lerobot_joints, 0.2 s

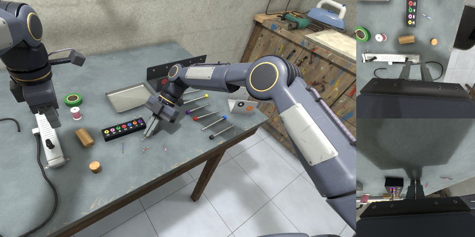R joints -3 78 3 46 16 75 62, 579 3 16, -32 59 -74, -88 -48 0, 2. L joints 16 43 28 72 -40 75 -64, 570 251 170, -1 0 -100, -99 -13 1, 26. Torso joints 475. Camera 165 147 554, 60 -36 -72, -39 -91 14
{"right_j1.pos": -2.8, "right_j2.pos": 78.0, "right_j3.pos": 2.8, "right_j4.pos": 45.8, "right_j5.pos": 16.4, "right_j6.pos": 75.1, "right_j7.pos": 61.6, "right_grip.pos": 2, "left_j1.pos": 16.0, "left_j2.pos": 43.2, "left_j3.pos": 27.8, "left_j4.pos": 71.8, "left_j5.pos": -40.1, "left_j6.pos": 75.3, "left_j7.pos": -64.3, "left_grip.pos": 24, "t1.pos": 475.4}

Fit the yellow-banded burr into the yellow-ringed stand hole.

{"right_j1.pos": -2.9, "right_j2.pos": 78.1, "right_j3.pos": 2.8, "right_j4.pos": 45.9, "right_j5.pos": 16.4, "right_j6.pos": 74.9, "right_j7.pos": 61.6, "right_grip.pos": 0, "left_j1.pos": 16.0, "left_j2.pos": 43.2, "left_j3.pos": 27.8, "left_j4.pos": 71.8, "left_j5.pos": -40.1, "left_j6.pos": 75.3, "left_j7.pos": -64.3, "left_grip.pos": 24, "t1.pos": 475.4}
